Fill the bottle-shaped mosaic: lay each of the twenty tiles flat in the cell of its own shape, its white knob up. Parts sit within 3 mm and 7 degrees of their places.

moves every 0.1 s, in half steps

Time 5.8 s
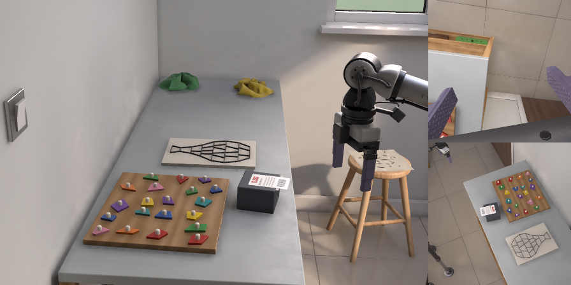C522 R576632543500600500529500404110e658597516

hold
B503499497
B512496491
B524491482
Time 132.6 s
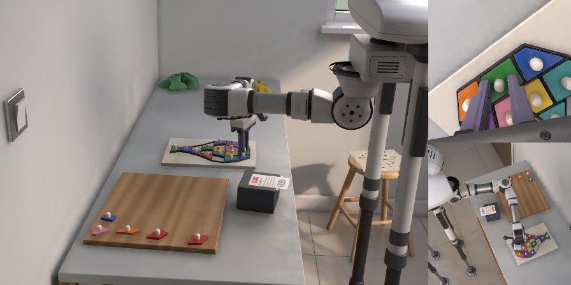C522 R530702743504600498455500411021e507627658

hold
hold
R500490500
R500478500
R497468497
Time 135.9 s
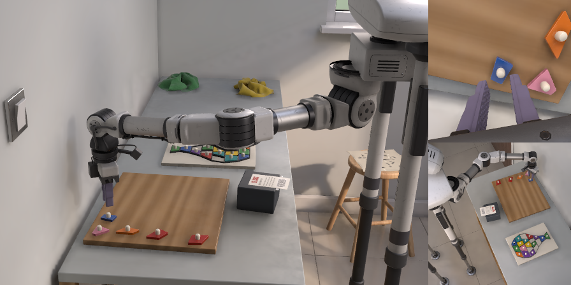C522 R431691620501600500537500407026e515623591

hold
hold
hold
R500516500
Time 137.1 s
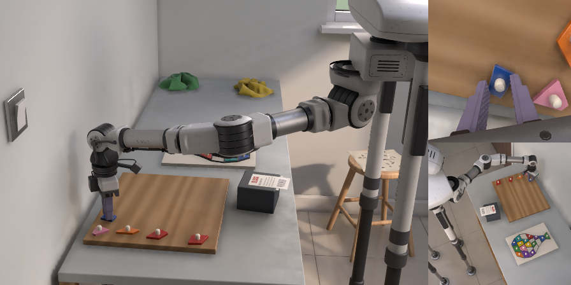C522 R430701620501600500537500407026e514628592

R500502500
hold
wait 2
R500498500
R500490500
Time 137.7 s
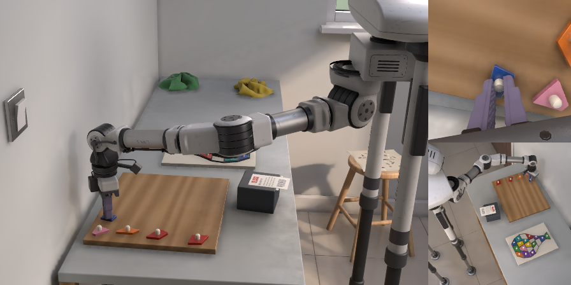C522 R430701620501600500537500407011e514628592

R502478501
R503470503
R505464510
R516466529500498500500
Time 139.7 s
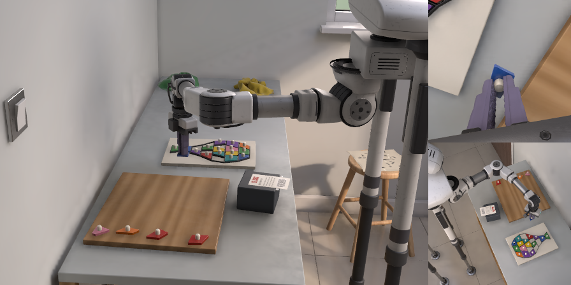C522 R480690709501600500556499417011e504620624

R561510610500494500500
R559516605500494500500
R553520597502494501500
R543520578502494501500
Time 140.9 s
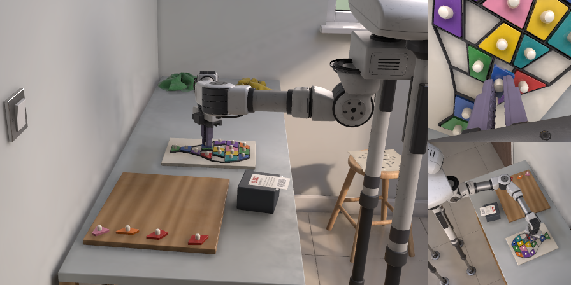C522 R497698741500600500561499421011e506625653

R501524498
R498520499
R498514499
R500510500
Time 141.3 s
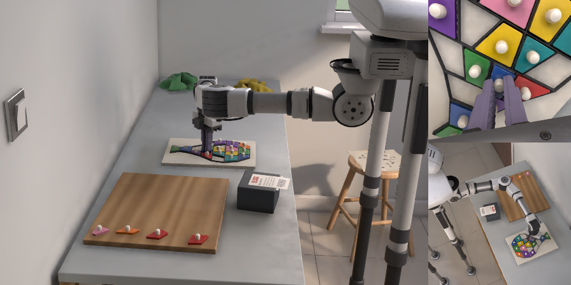C522 R497702741500600500561499421011e506627653

R500508500
R500506500500500500510
R500504500
hold
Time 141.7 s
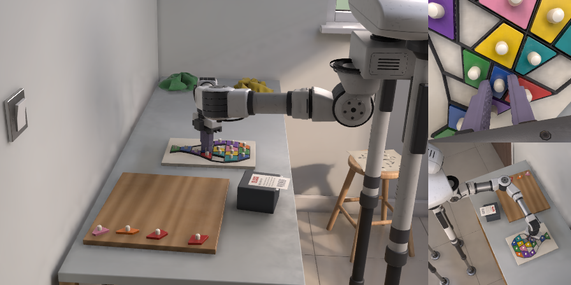C522 R497703741500600500561499421021e506627653

hold
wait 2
R500488500
R500476500
R499466496500498500500
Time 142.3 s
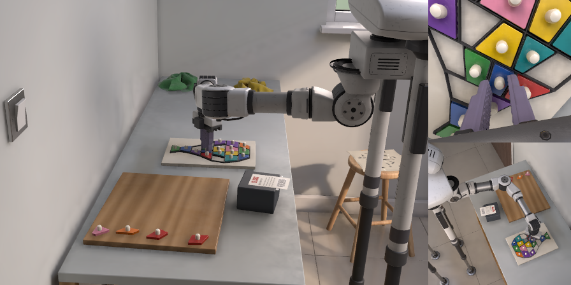C522 R497700741500600500561499421021e506626653

R498462489500496500500
R492464468500492500500
R488470443500486500505
R480476417500478500500
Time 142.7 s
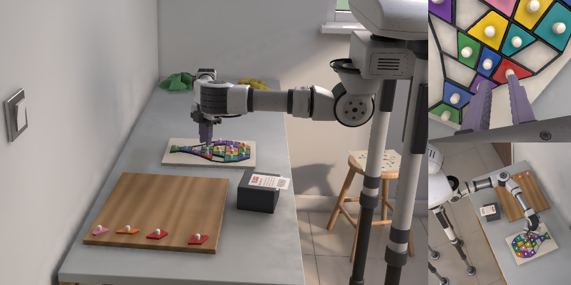C522 R496693734500600500566500425021e504622645

R476484397500474500500
R475492383500472500500
R472496378498470499500
R473498376498468499500
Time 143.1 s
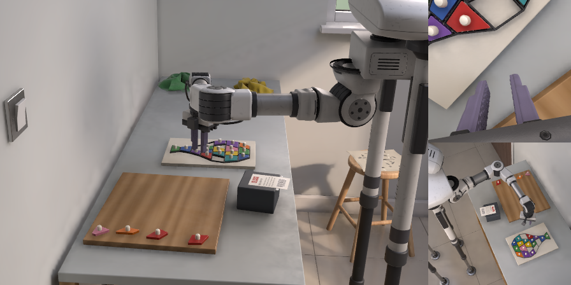C522 R490690710500600500581500441026e504619622

R473500376500468500500
R472502374500468500500e531502390
R472500374499468497500
R473500376499468497500
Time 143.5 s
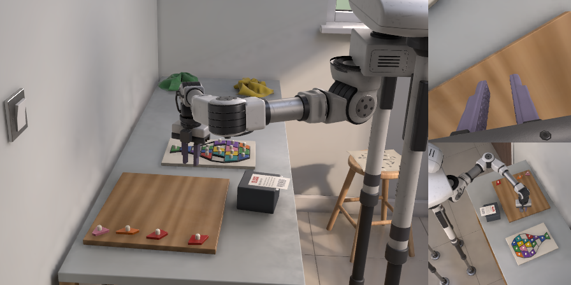C522 R485690682500600500593500462026e511618597

R473502376500468500500
R473500376500468500500
R472500374498468499500
R473500376498468499500
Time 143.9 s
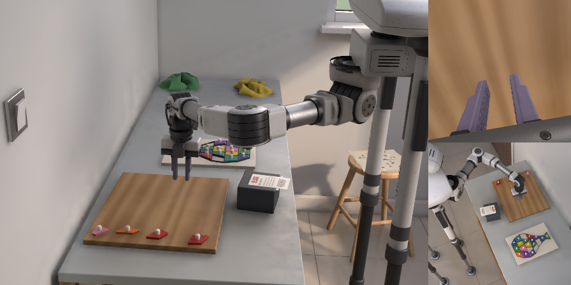C522 R479690655500600500599500486026e523617578

R473500376500468500500
R472500374500468500500
R472500374498468499500e552502452
R473502376498470499500e550506458
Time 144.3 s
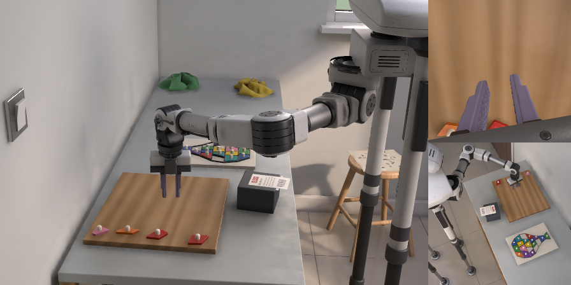C522 R473690627501600500599499511026e536616565

R472502378500470500500
R476500392499472502500
R481502413497478501500
R487504440498486499500
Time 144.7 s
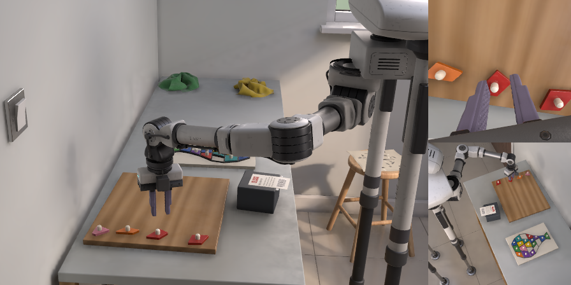C522 R468691604500600500595500531026e544617559

R492502463500490500500
R497500484
R499500496
hold
hold
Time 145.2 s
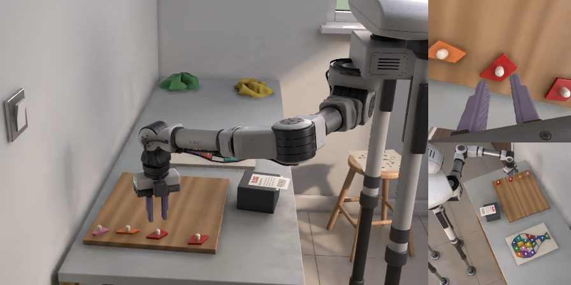C522 R467691599500600500594500535026e545617558

R500514500
R498530499
R498536499
R500532500
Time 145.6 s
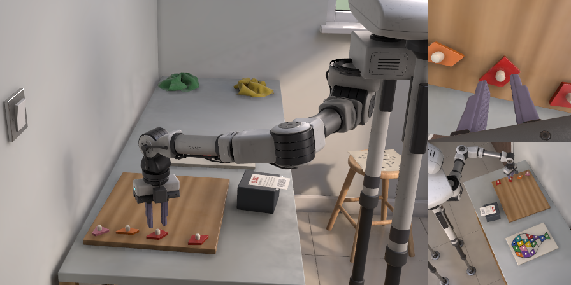C522 R467696598500600500594500535026e545619558

R500526500
R500522500
R500516500
R500510500500500500480
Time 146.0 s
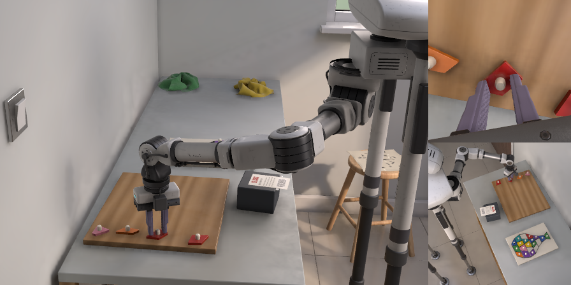C522 R467701598500600500594500535026e545622558

hold
hold
hold
hold
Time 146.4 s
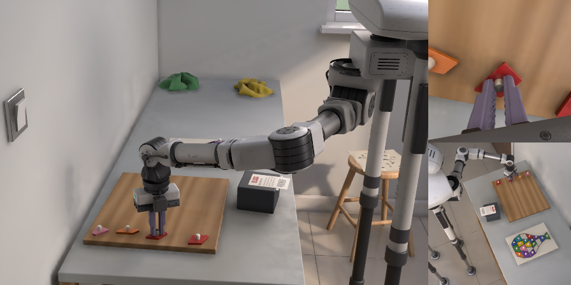C522 R467701598500600500594500535011e544622558

hold
R500498500
R500490500
R501478503
R501470504500502500500
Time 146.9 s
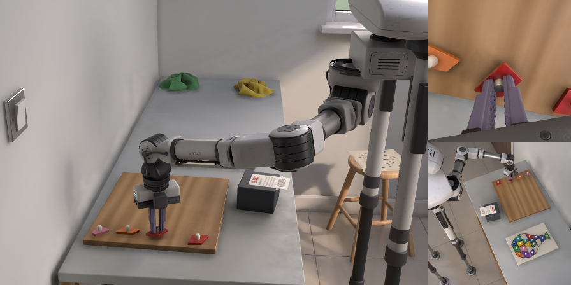C522 R467698599500600500594500535011e545621558

R501464511500506500500
R503466533500516500500
R510472558500526500500
R514480583500540500500
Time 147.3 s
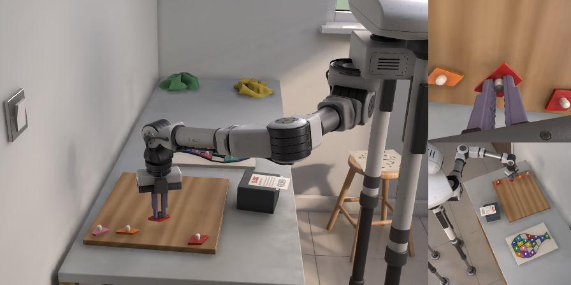C522 R468692608500600500598500520011e543617559

R515486603500550500500
R517492618500556500500
R517496622500558500500
R518498625500560500500e444510551
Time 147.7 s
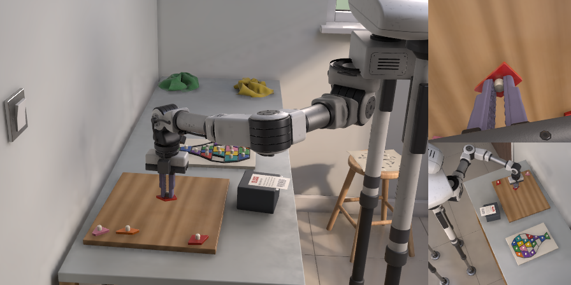C522 R472690634500600499597500477011e533616567

R520500627501560498500
R520500627501560498500
R520500627502560501500
R518500625502560501500
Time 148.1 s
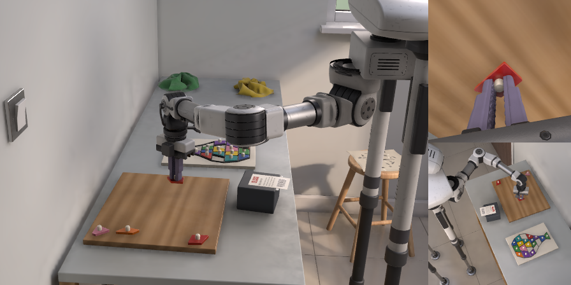C522 R476690662500600500577500436011e520617582

R518500625500560500500
R518500627500560500500
R520500627502560501500
R520500625502560501500
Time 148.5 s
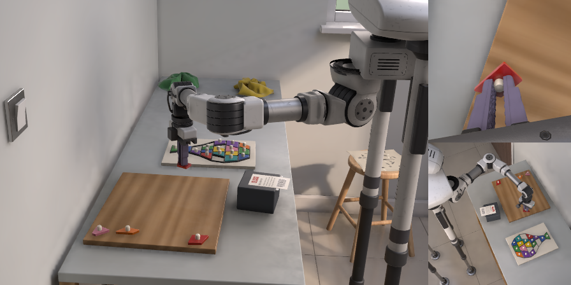C522 R480690689500600500540500408011e509618602

R518500625500560500500
R518500625500560500500
R520500625502560501500
R520504625502560501500
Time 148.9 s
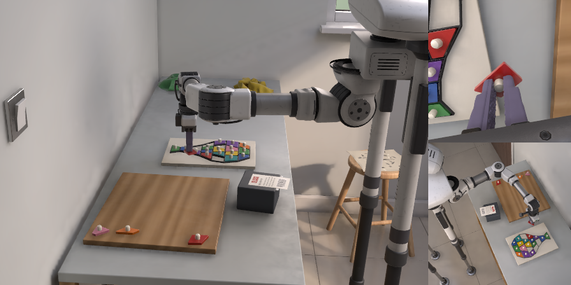C522 R484690717501600500495500400011e504619627

R518510625502560501500
R518516618502558501500
R515520609500552500500
R512520589499542502500
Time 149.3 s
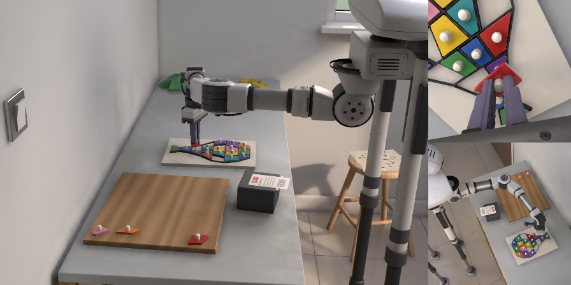C522 R488694742501600499455500411011e505623653

R509518567501532503500
R504510537502520501500
R500506517
R500502506500502500500
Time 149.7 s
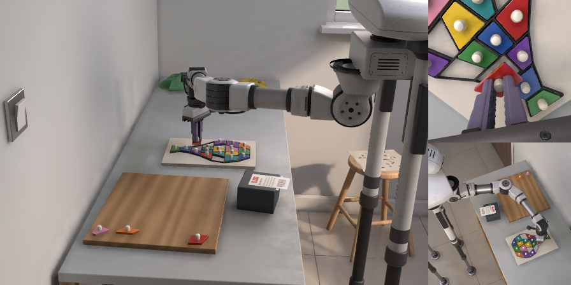C522 R488696750501600500444500417011e508625663

hold
hold
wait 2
R498510499
R498520499
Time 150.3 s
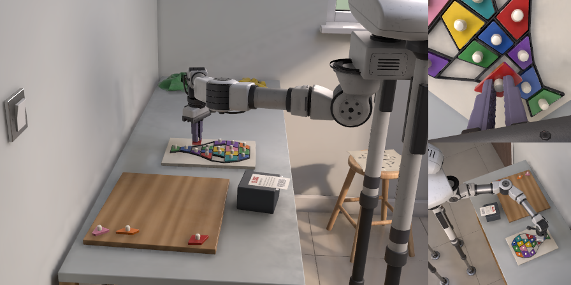C522 R488697750501600499444500417011e508625663

R500524500
R500518500502500501500
R500514500
R500512500
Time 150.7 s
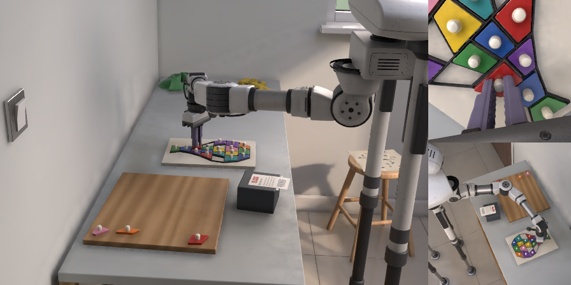C522 R488701749500600500444500417011e509627663

R500508500
R500506500500500500510
hold
hold
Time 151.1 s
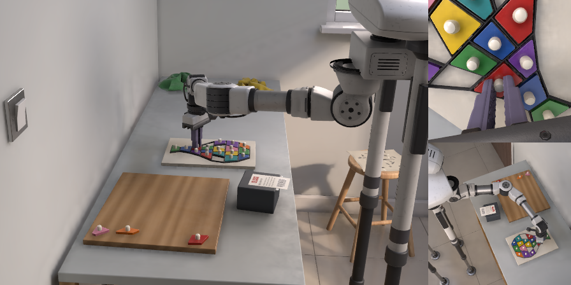C522 R488703749500600500444500417011e509628663

hold
hold
hold
R500488500
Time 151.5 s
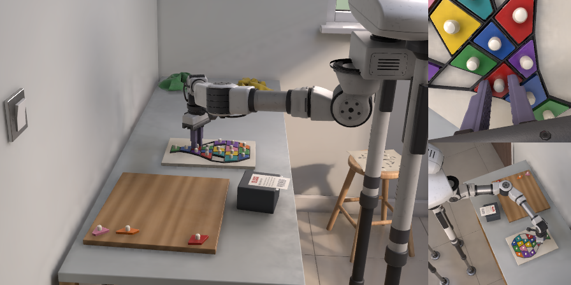C522 R488702749501600500444500417021e509628663

R500476500
R499466496
R500462487
R500464468500498500500
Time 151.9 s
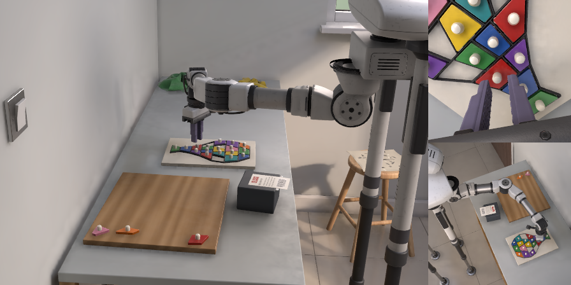C522 R488695748500600500444500417021e508624661

R502470446500494500505
R501478418500492500500e481490415
R502486397498492499500
R502492382498490499500
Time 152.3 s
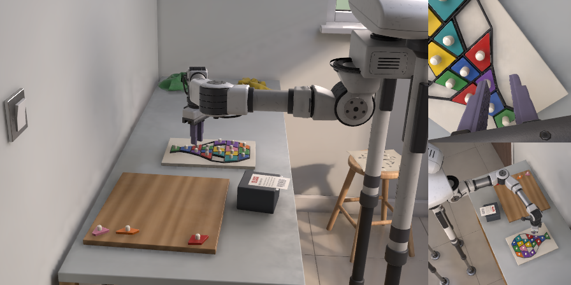C522 R489691728500600500449500414026e504621644

R503496376500488500500
R503498374501488498500
R503500374499490497500
R503502374498490499500
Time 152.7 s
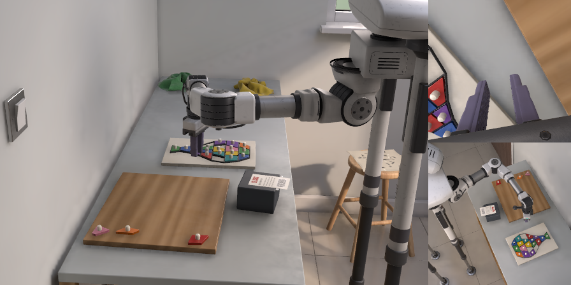C522 R490690701500600500457500410026e505619616

R503502374498488499500
R503502374499488497500
R503500374501490498500
R503500374500490500500e561496390
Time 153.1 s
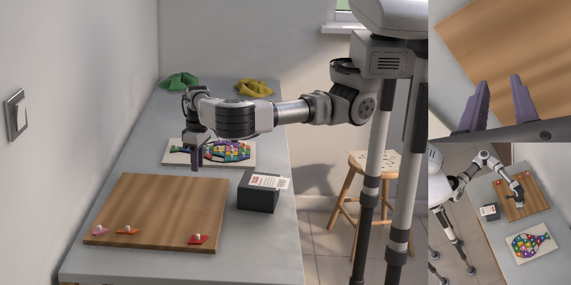C522 R491690673500600501465501407026e515617591

R503500374498490499500e567498398
R503500376498488499500
R501500375498488499500
R503502374498490499500
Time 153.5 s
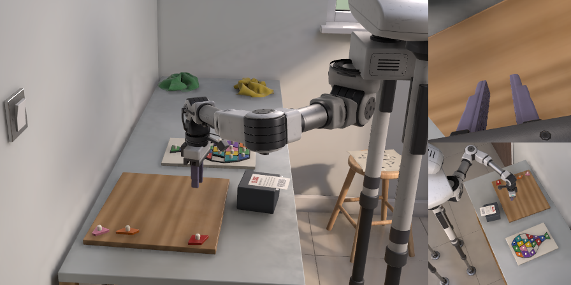C522 R491690646500600500473500404026e531616570

R503500374500490500500
R503500374500490500500
R503500374498488499500
R503502376498488499500
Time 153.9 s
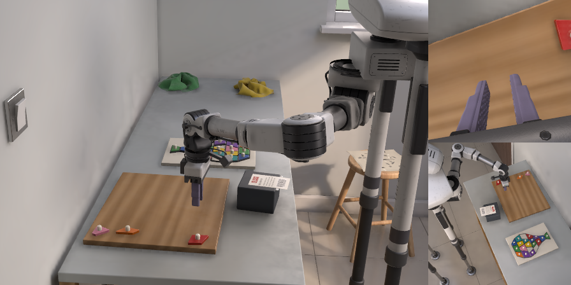C522 R492690618500600500481500402026e550613555

R502502378500490500500e581500462
R501502392500490500500e567504472
R503502412498492499500e551500482
R502504439498496499500
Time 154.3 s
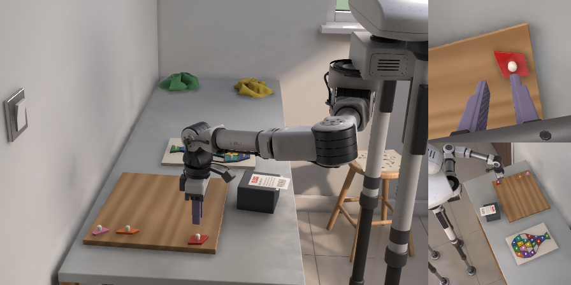C522 R493691597500600500487500401026e566614549

R500502464500496500500
R499500485
R499500496
hold
hold
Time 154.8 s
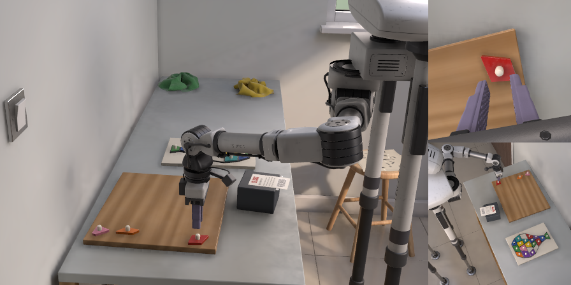C522 R493691593500600501488501401026e568614548

R500514500
R500528500
R500534500
R502534501
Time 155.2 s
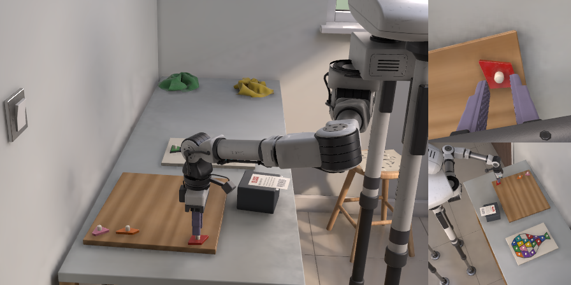C522 R493697593501600501488501401026e568616548

R500528500
R500522500
R499514502
R500508500500500500480
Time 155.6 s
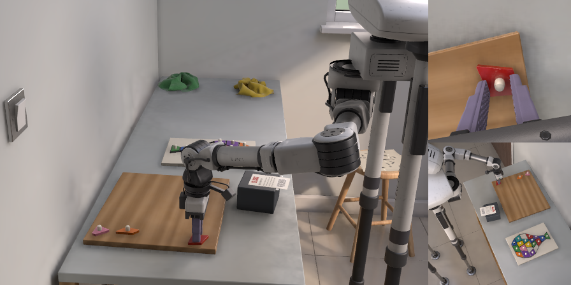C522 R493701594500600501488501401026e567619548

R500504500
hold
hold
hold
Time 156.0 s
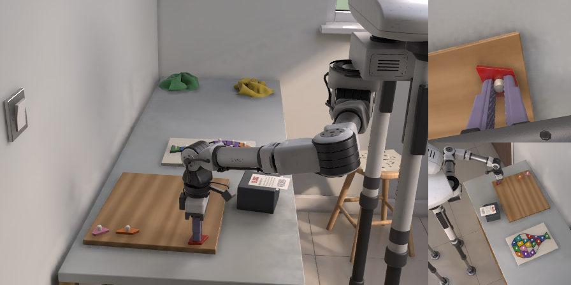C522 R493701594500600501488501401011e567619548

hold
hold
R500490500
R500478500
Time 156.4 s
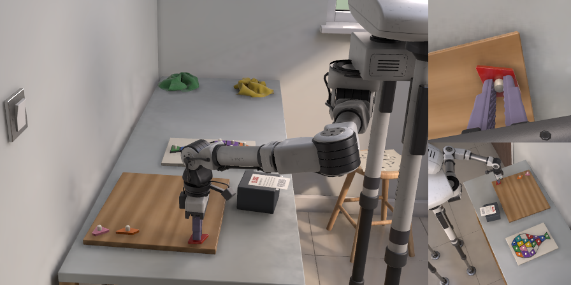C522 R493700593500600500488501401011e567618548

R501468503
R502464511500496500500
R503468533500488500500
R506472557500482500500
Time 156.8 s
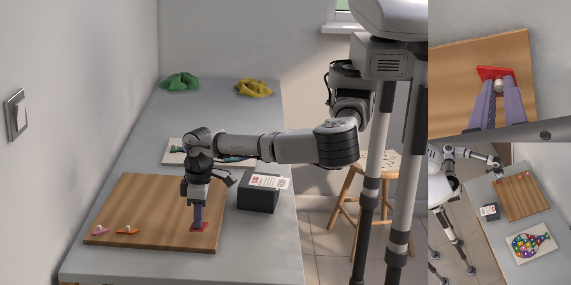C522 R494693599500600500494500400011e567614548

R508480581500474500500e459496515
R510486599500468500500e449502518
R511492614500464500500
R513496621500460500500
